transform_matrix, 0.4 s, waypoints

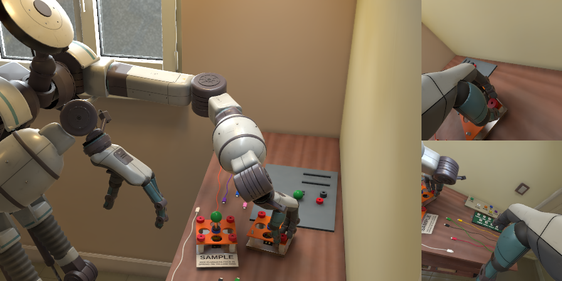R 618 -331 319, 0 0 -100, 100 0 0, 119, tips 21 -14 152, 30 130 154, 6 130 155. L 875 47 73, 1 2 -100, -33 -94 -2, 21, tips 22 -37 153, 33 -80 155, 9 -76 155. Base. Camera 1216 -1279 1059, -35 82 -45, 92 40 1
right matrix: 0.001 1.000 0.001 0.618 1.000 -0.001 0.001 -0.331 0.001 0.001 -1.000 0.319; gripper: 0.119; thumb: 0.021 -0.014 0.152; index: 0.030 0.130 0.154; middle: 0.006 0.130 0.155
left matrix: 0.944 -0.329 0.007 0.875 -0.329 -0.944 0.020 0.047 0.000 -0.021 -1.000 0.073; gripper: 0.021; thumb: 0.022 -0.037 0.153; index: 0.033 -0.080 0.155; middle: 0.009 -0.076 0.155
base: 0.000 0.000 0.000

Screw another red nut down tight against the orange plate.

right matrix: 0.001 1.000 0.000 0.618 1.000 -0.001 0.000 -0.331 0.000 0.000 -1.000 0.319
left matrix: 0.494 -0.870 0.012 0.874 -0.870 -0.494 0.010 0.050 -0.003 -0.015 -1.000 0.073; gripper: 0.000; thumb: 0.025 -0.071 0.141; index: 0.031 -0.062 0.149; middle: 0.008 -0.063 0.148
